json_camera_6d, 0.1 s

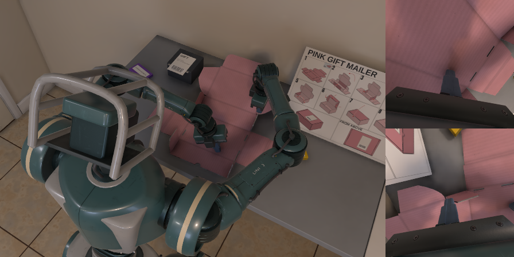R 251 -72 1327, 6 51 86, -45 78 -44, 0. L 92 74 1310, 31 56 77, 94 -7 -33, 0. Base. Camera 1964, 0 -60 -80
{"right": {"position": [0.251, -0.072, 1.327], "rotation": [0.894, 0.357, -0.272, -0.445, 0.780, -0.439], "gripper": 0.000}, "left": {"position": [0.092, 0.074, 1.310], "rotation": [0.125, -0.828, 0.547, 0.943, -0.073, -0.326], "gripper": 0.000}, "base": [0.000, 0.000, 0.000]}

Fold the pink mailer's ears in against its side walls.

{"right": {"position": [0.242, -0.059, 1.312], "rotation": [0.894, 0.361, -0.266, -0.447, 0.760, -0.471], "gripper": 0.000}, "left": {"position": [0.092, 0.077, 1.317], "rotation": [0.125, -0.829, 0.545, 0.943, -0.070, -0.324], "gripper": 0.000}, "base": [0.000, 0.000, 0.000]}
